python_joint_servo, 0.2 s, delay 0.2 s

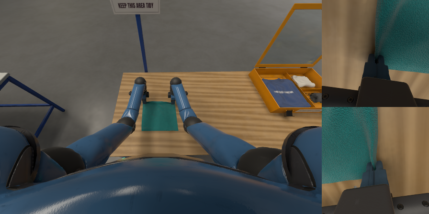R joints -12 31 64 1 -99 -77, 586 -101 16, -8 0 -100, 100 0 -8, 5. L joints -8 30 65 1 -100 -80, 589 139 16, -8 0 -100, -100 -2 8, 4. Torso joints 679. Base. Head 0 60. Camera 96 0 788, 50 0 -87, 0 -100 0
right.servo_j([-0.215, 0.538, 1.110, 0.019, -1.727, -1.351])
right.gripper.move(0.005)
left.servo_j([-0.142, 0.521, 1.139, 0.015, -1.738, -1.402])
left.gripper.move(0.004)
torso.move(0.679)
base.move(0.000, 0.000, 0.000)
head.move(0.001, 1.048)

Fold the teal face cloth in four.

right.servo_j([-0.227, 0.448, 1.360, 0.002, -1.815, -1.363])
right.gripper.move(0.000)
left.servo_j([-0.157, 0.426, 1.397, -0.003, -1.822, -1.396])
left.gripper.move(0.000)
head.move(0.003, 1.046)
